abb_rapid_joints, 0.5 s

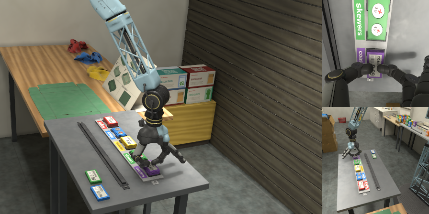R joints 37 81 -13 70 25 32 -46, 613 -541 33, 1 -1 -100, 97 -26 2, 8, tips 0 -17 156, 30 124 158, 0 14 159, -30 124 158. Torso joints 879. Camera -316 -1491 846, 65 65 -39, 73 -68 10
MoveAbsJ [36.7,80.7,-13.0,69.7,25.5,31.5,-45.8], vmax, fine, tool0;
g_MoveTo 7.5;
Set_thumb [0.0,-17.2,156.0];
Set_index [30.3,123.6,157.8];
Set_middle [0.0,13.6,158.6];
Set_ring [-30.3,123.7,157.6];
Set_torso [878.7];

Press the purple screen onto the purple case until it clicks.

MoveAbsJ [37.0,83.0,-12.7,67.7,25.5,31.3,-45.6], vmax, fine, tool0;
g_MoveTo 7.7;
Set_thumb [0.0,-18.1,157.7];
Set_index [30.3,118.6,161.9];
Set_middle [0.0,13.2,159.0];
Set_ring [-30.3,119.6,161.7];
Set_torso [877.2];
